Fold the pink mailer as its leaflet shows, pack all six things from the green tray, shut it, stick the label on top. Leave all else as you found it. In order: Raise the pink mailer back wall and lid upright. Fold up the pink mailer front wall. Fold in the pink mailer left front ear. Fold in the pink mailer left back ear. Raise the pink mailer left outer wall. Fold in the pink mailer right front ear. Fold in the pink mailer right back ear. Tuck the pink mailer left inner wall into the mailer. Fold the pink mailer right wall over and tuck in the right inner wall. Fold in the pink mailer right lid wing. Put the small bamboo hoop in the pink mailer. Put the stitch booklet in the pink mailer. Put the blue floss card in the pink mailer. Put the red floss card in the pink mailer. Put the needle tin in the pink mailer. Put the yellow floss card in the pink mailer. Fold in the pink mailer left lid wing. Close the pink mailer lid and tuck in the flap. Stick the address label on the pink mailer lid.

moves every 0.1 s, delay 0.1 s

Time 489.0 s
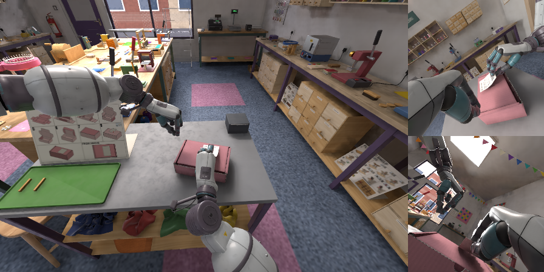C542 R503620355512553584507415553000t521550652i530567654m506568654e577657225 L468611382518598500402518497000t519448652i525436655m509444578e364531302 E500542

R496501499500502500500 L545509496500504501500e525499522
R497501500 L544508497500503501500e527497522
R497500499500501500500 L543508497500503501500e528496521
R499500499 L541509496500503501500
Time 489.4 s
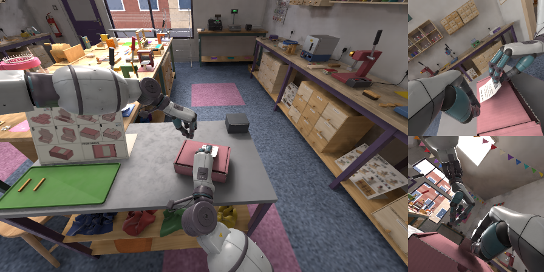C542 R501620354514553584508415552000t521550652i530567654m506568654e574658224 L485614380516599499401516501000t519448652i525436655m509444578e373531310 E500542

L540511496500503501500
L536512496501502501500
L527514496e520503513
L519515496
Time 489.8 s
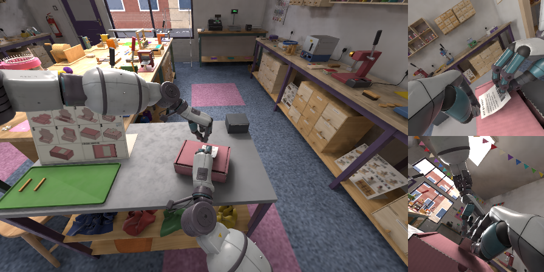C542 R501620354514553584508415552000t521550652i530567654m506568654e573658224 L501619379514599499401514505000t519448652i525436655m509444578e385532318 E500542

L513515496
L511515496
L507510498
hold
